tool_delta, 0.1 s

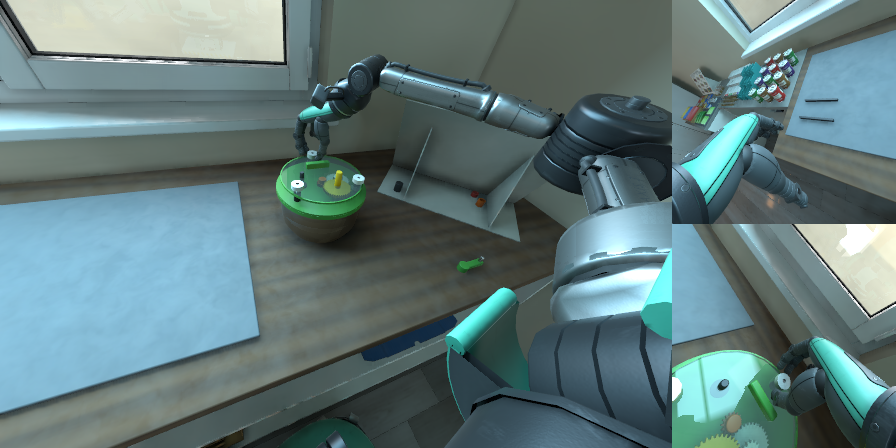R -26 295 537, -3 100 2, -76 -3 65, 30, tips 14 24 124, 24 70 125, 7 70 125, -10 40 66, -21 39 59. L -524 236 -79, 0 100 0, 90 0 -43, 96, tips 15 12 123, 21 -106 124, 4 -106 125, -13 -107 122, -28 -104 102. Base. Head -35 35. Camera 448, 8 70 71, 99 -12 0

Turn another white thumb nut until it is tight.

R500500503500500500501t501499501m500500500r500500500l500500500 L500500500 B500500500
